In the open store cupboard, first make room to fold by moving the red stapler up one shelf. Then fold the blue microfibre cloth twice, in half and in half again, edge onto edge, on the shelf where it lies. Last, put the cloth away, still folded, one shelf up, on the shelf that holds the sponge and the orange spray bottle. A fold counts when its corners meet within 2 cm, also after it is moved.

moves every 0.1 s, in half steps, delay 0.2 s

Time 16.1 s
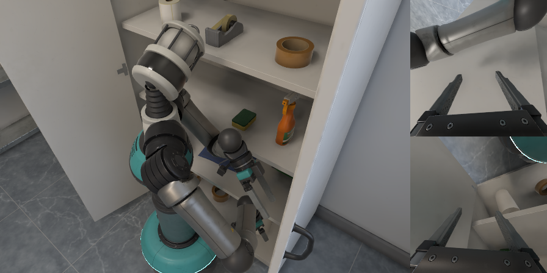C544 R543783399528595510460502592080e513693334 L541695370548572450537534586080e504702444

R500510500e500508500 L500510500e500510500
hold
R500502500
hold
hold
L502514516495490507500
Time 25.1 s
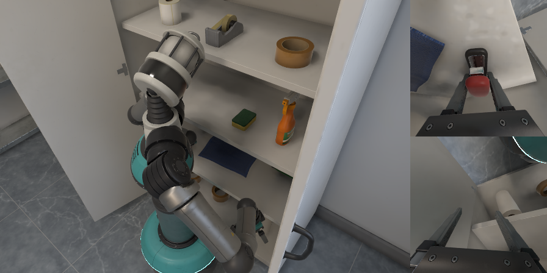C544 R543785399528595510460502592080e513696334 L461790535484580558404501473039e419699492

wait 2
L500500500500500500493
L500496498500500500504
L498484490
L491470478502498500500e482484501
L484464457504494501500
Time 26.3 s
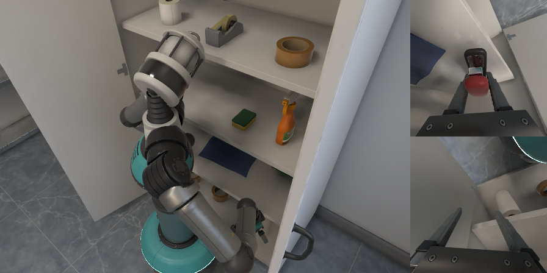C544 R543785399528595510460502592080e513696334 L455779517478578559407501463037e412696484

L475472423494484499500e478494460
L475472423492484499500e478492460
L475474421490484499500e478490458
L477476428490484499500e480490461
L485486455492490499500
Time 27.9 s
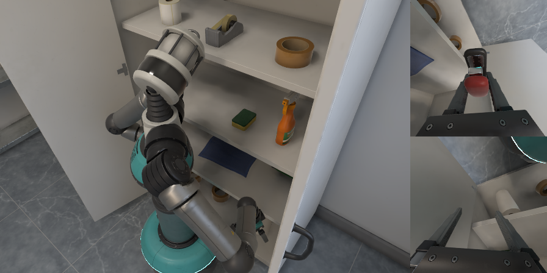C544 R543782399528595510461502592080e513692334 L447766490469583546416498447037e403689470

R500452500e501458496 L500450500e498458500
R500450500e501456496 L500450500e498458500
R500458500e500460500 L500456500e500460498
R500464500e500462502 L500460500e500462498
R500462500e500462500 L500462500e500462500
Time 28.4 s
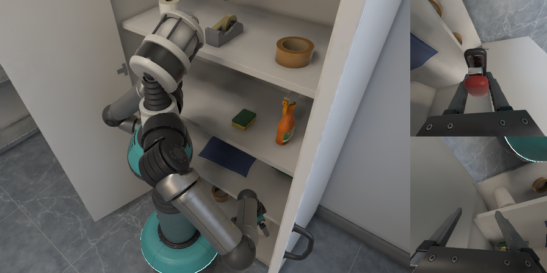C544 R543769399528595510460502592080e513680334 L447754490469583546416498447037e403678470

R500462500e500462500 L500464500e502462500
R500462500e500460500 L500460500e500460500
R500460500e500460500 L500456500e500460500
R500460500e500460500 L500458500e500460500
R500460500e500460500 L500460500e500460500
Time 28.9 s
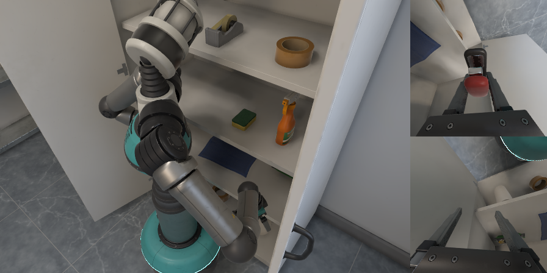C544 R543759399528595510460502592080e514669334 L447743490469583546415498447037e403667470

R500460500e500460500 L500460500e500460500
R500462500e500460500 L500460500e500462500
R500464500e500462500 L500462500e500462500
R500464500e500462500 L500462500e500462498
R500460500e500460500 L500458500e500462500
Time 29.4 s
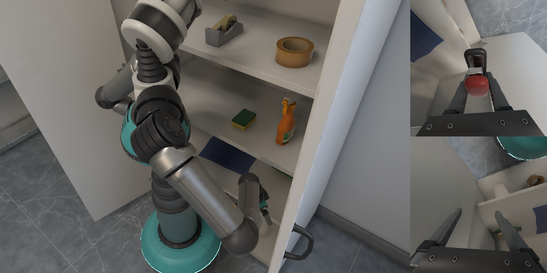C544 R543747399528595510460502592080e514658334 L447732490469583546416498447037e403656470

R500460500e500460500 L500458500e500462500
R500462500e500462500 L500462500e500462500
R500464500e498462500 L500464500e502464498
R500462500e500462500 L500460500e500462500
R500462500e500462500 L500462500e500462500
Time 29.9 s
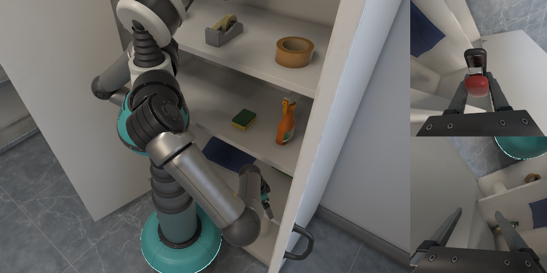C544 R543737399528595510460502592080e514648334 L447721490469583546416498447037e403645470

R500462500e500462500 L500462500e500462500
R500462500e500462500 L500460500e500462500
R500462500e500462500 L500460498e500462500
R500462500e500462500 L500460500e500462500
R500462500e500462500 L500462500e500462500
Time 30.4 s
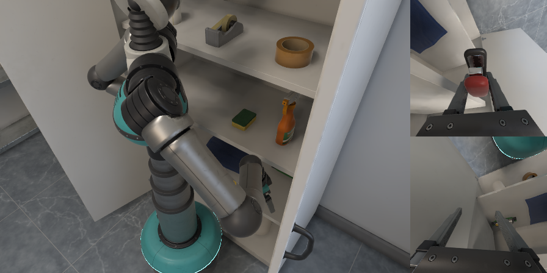C544 R543726399528595510460502592080e514637334 L447710490469583546416498447037e403634470

R500462500e500462500 L500460500e500462500
R500464500e500462500 L500462500e502462500
R500464500e500462500 L500462500e502462498
R500466500e500462502 L500466500e502464498
R500474500e497466504 L500472500e504466499
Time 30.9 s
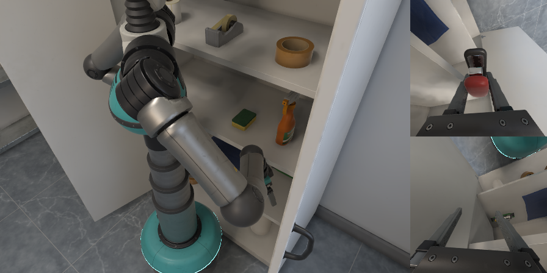C544 R543715399528595510461502592080e514626334 L447700490469583546416498447037e403624470

R500482500e497476504 L500480500e504476501
R500490500e500488500 L500490500
hold
hold
hold
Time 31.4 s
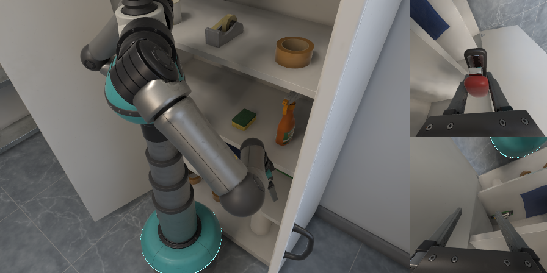C544 R543710399528595510460502592080e513621334 L447695490469583546416498447037e403618470

L512498540504506501500
L524502581504510501500
L528504595504512501500e520500558
L526504595506514501500e519496560
L528504593506514501500e520494554
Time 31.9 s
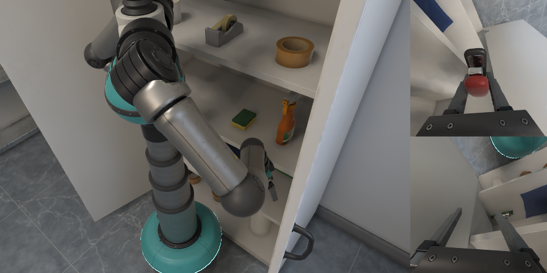C544 R543710399528595510460502592080e513621334 L451696504472582550412499452037e406618478

L529504591504514501500e521494548
L526506585504512501500e520494541
L521510572504510501500e521498534
L513516548e517504521
L508520526e515508510
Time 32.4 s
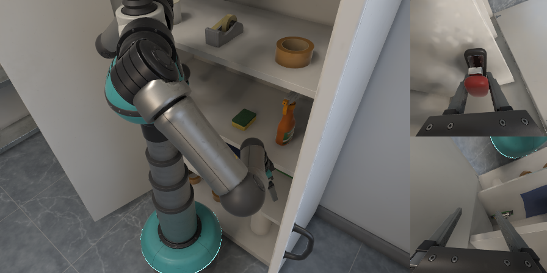C544 R543710399528595510460502592080e513621334 L458698528477580556407500462037e412617491

L506522515
L504524511500502500504
L501516504500502500504
hold
L504512499
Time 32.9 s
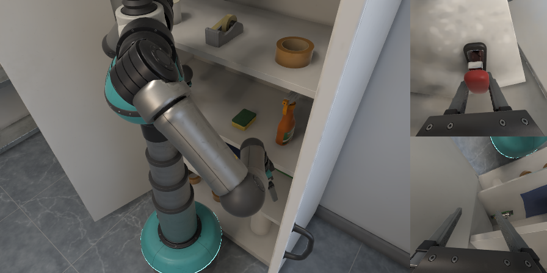C544 R543710399528595510460502592080e513621334 L459702533477579557407499463035e415620492

hold
hold
hold
L504512499496500497533
hold
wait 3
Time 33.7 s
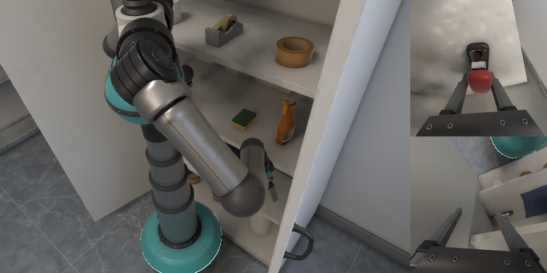C544 R543710399528595510460502592080e513621334 L461702534478579557407500464053e416620492

hold
L503486490500502498500
L510464473503502496500
L514450460503504494500
L515450454503508494500
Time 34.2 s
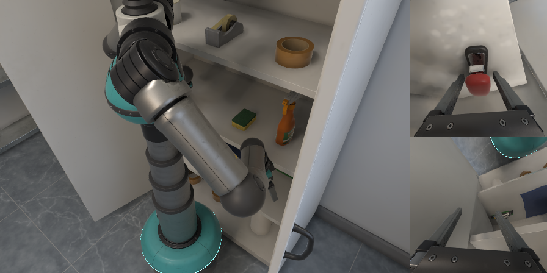C544 R543710399528595510460502592080e513621334 L460701531479580557407500464068e414619491

L514458449503512496500e481484495
L513466441498516498500e482484497
L514474431496524497500e483484493
L514484421494530499500e485486492
L516492418492532501500e491492495
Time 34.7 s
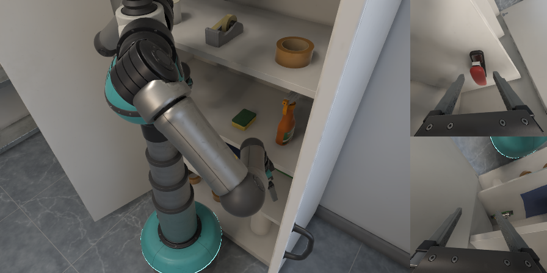C544 R543710399528595510460502592080e513621334 L464690517489580559403505475068e408615489

L520496418492532501500e497500493
L524504419490526502500e506516489
L531512416487520504500e517536478
L539520415485514506500e529550470
L545526416483510506500e540560464
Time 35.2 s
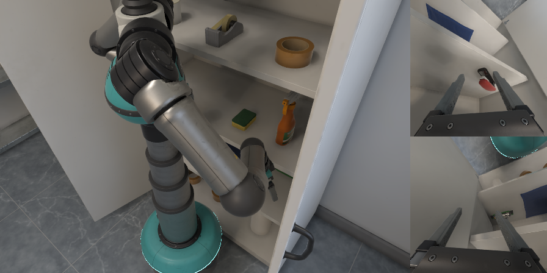C544 R543710399528595510460502592080e513621334 L469689494503585553400503502068e409618485

L547530416481508507500e545560458
L547530416481506507500e549558455
L538522435485504506500e542540466
L517510470
L503502494
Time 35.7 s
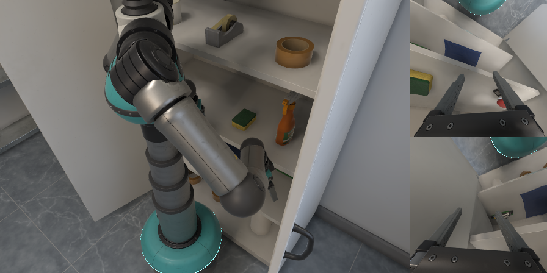C544 R543710399528595510460502592080e513621334 L482696471502592539401498511068e420633474

hold
hold
hold
hold
L497500504
hold
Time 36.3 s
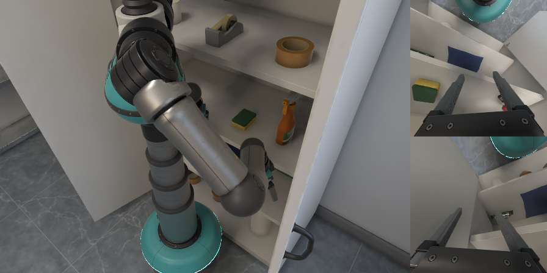C544 R543710399528595510460502592080e513621334 L483697469501593537401497511068e421633474

hold
hold
R500502500 L500502500
R500508500e500508500 L500508500e500510500
R500516500e500518498 L500516500e500518500
R500522500e500524498 L500522500e500526500
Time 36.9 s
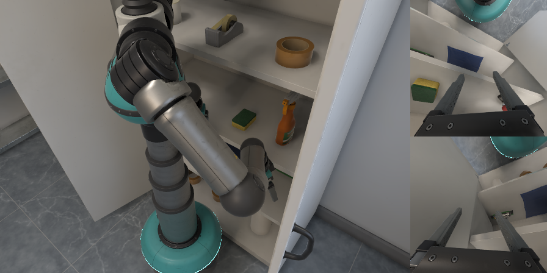C544 R543711399528595510460502592080e513622334 L483698469501593537401497511068e421633474

R500530500e500530498 L500530500e500532500
R500538500e500538500 L500538500e500538500
R500544500e498542502 L500546500e500542500
R500550500e497546504 L500552500e502542498
R500548500e497544504 L500548500e500542498
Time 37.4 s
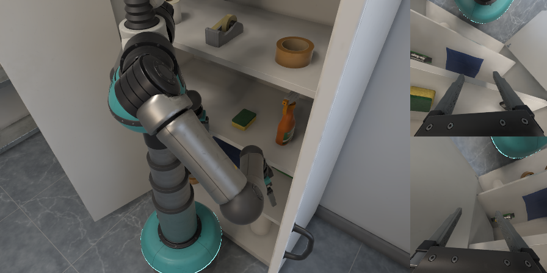C544 R543720399528595510460502592080e513631334 L483707469501593537401497511068e421643474

R500546500e500542502 L500544500e500542500
R500542500e500542500 L500540500e500542500
R500540500e500542500 L500540500e500542500
R500540500e500540500 L500540500e500542500
R500542500e500540500 L500542500e500542500
